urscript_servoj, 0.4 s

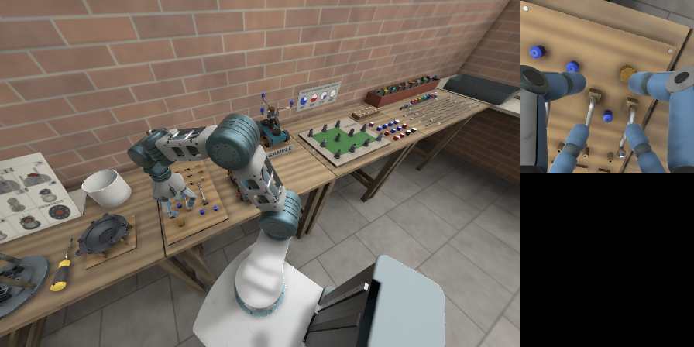R joints 76 -96 20 95 1 65 -15, 471 -29 983, 0 -1 -100, 83 56 -1, 68, tips 0 -44 158, 43 0 157, 0 43 158, -44 0 157. Torso joints 586. Base. Head -54 46. Camera -13 98 1559, 40 -56 -72, -81 -59 0
servoj([1.3348, -1.6841, 0.3423, 1.6641, 0.0144, 1.1419, -0.2573])
rq_move(147)
set_thumb([0.000, -0.044, 0.158])
set_index([0.043, 0.000, 0.157])
set_middle([0.000, 0.043, 0.158])
set_ring([-0.044, 0.000, 0.157])
set_torso([0.586])
set_base([0.000, 0.000, 0.0000])
set_head([-0.9458, 0.8104])

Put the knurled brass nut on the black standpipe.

servoj([1.2808, -1.6962, 0.4316, 1.6860, -0.0012, 1.0268, -0.2883])
rq_move(148)
set_index([0.044, 0.000, 0.157])
set_middle([0.000, 0.043, 0.157])
set_base([0.000, 0.000, 0.0004])
